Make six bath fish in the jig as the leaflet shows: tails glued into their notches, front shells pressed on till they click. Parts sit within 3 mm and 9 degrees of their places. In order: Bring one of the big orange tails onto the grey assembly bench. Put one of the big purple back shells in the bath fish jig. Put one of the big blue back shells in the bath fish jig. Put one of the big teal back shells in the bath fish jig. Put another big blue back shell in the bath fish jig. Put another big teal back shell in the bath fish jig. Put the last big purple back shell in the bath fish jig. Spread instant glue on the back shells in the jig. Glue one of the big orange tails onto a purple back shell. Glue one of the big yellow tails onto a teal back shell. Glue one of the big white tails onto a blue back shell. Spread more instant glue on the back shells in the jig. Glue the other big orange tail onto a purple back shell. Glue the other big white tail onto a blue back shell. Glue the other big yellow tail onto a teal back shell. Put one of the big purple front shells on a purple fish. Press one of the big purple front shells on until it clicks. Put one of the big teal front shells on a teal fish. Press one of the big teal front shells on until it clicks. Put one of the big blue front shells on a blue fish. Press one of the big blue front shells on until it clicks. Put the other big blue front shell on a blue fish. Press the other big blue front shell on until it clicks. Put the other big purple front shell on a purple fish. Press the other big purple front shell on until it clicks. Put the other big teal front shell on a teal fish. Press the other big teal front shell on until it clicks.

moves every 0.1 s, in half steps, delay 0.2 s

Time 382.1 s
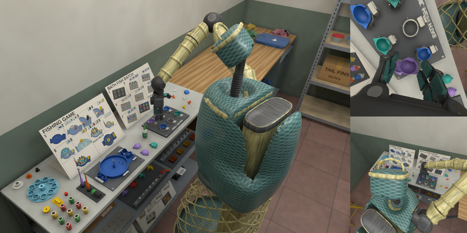C537 R487759595500600500512500401057e564628650

R553512523500560500500e532476496
R542514520500546500500e522484497
R529514514499532498500e512492498
R519510509499518498500e506496498
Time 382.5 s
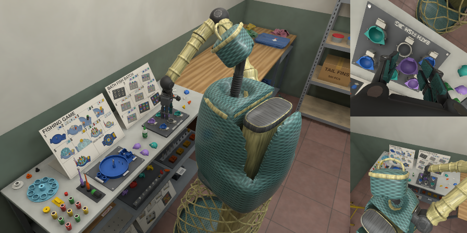C537 R498761600500600500465500406057e573621650

R511506503502508499500e502498499
hold
R500500500500500500500
hold
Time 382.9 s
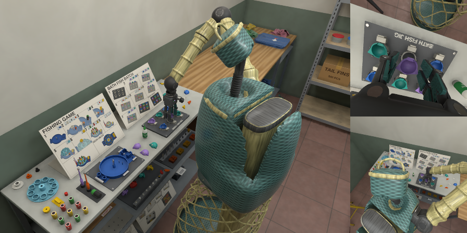C537 R505764603500600500446500416057e575620650

R499502498
R503516497
R505530496
R503532497
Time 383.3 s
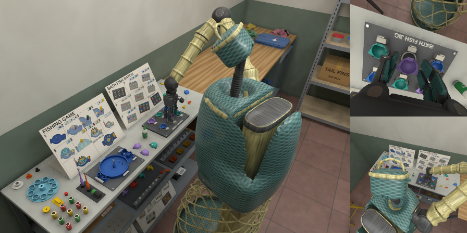C537 R505764603500600500446500416057e575621650

R500524500
R500516500
R499512498500500500511
hold
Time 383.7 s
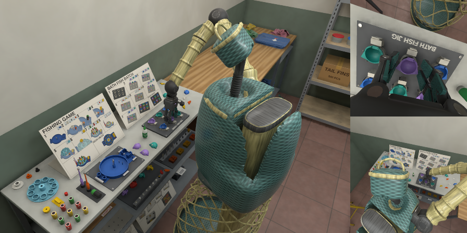C537 R505770602500600500446500416057e570623650

hold
hold
hold
R500500500
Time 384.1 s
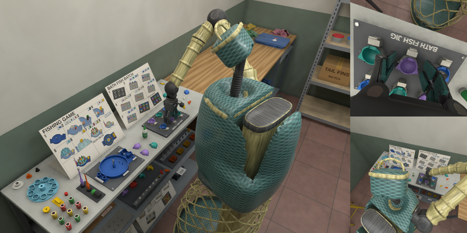C537 R505772602500600500446500416068e569624650

hold
hold
R500488500
R500472500e521490502
R499452498e535480499
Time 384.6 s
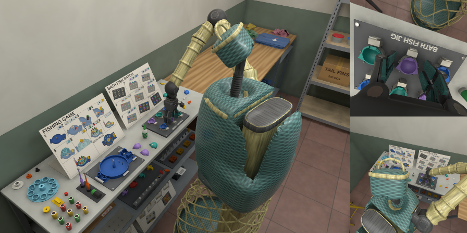C537 R505772602500600500446500416068e569624650

R499434496500500500488e544470495
R489410491e551460488
R474396479e540458481
R450418453e491468471
